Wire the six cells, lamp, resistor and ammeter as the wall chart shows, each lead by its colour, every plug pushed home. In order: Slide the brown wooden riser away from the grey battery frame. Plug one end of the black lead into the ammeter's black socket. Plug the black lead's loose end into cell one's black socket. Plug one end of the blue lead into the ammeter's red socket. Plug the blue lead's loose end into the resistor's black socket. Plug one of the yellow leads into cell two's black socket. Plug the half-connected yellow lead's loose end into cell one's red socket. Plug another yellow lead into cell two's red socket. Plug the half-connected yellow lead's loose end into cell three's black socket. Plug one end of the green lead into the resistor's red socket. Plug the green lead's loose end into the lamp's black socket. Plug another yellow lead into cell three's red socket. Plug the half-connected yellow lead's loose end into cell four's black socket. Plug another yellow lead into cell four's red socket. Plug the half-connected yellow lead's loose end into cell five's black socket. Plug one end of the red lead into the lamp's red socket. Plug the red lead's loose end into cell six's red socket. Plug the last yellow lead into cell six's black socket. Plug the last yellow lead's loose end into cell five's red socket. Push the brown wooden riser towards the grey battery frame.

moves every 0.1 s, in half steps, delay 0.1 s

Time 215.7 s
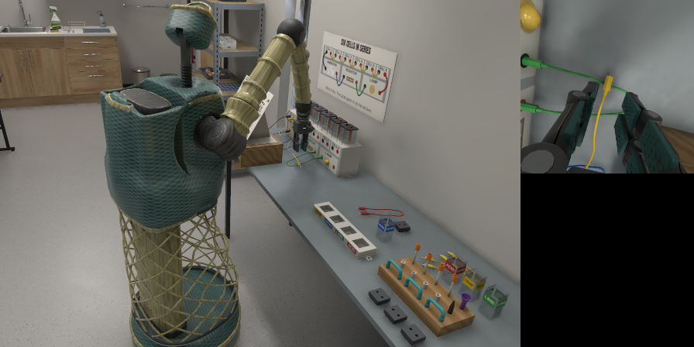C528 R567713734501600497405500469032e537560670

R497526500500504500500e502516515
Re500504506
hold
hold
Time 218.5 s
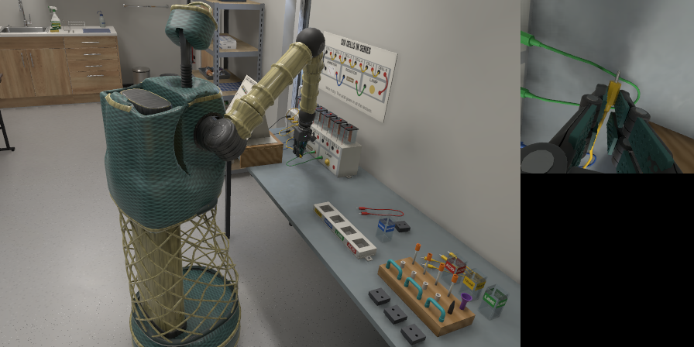C528 R566718737492598516414501448012e556565657

R502456513494442495500e519502479
R502458515495442493500e512502487
R501462520494440492500e508504494
R501466525495440490500
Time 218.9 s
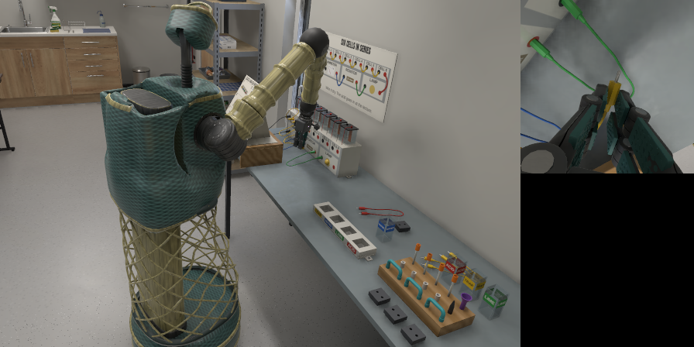C528 R566708740491599507444500417012e559564653

R503472527498440490500
R503478532498440490500
R503484538500442492500e508518512
R506494544501444490500e511524515
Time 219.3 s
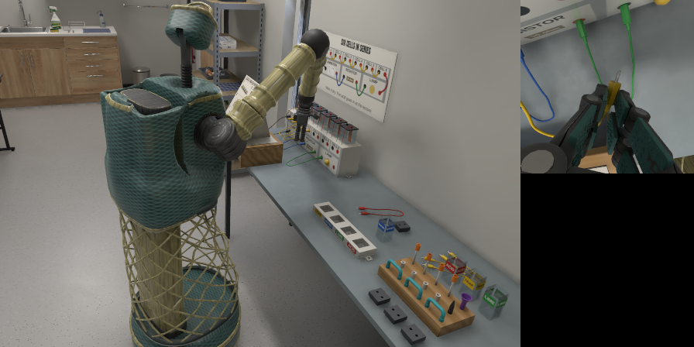C528 R567702746497600501488500401012e560566654

R509500546502446491500e511526518
R510502539501456493500e509526517
R516502533503466494500
R520504526503478497500
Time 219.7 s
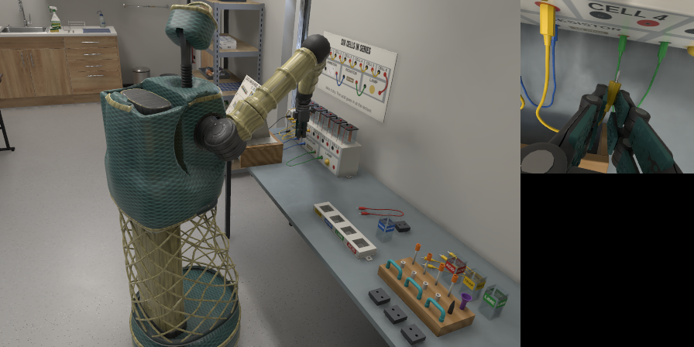C528 R569701755503600500528500404012e562572658

R524504519503490497500
R515504508
R504500501
R500498500500500500500
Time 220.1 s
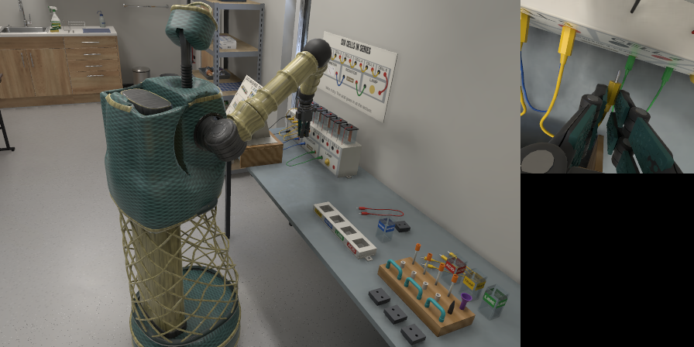C528 R573702760504600502538500408012e564575659

hold
R501500501
R506500508
R512500516499500501500
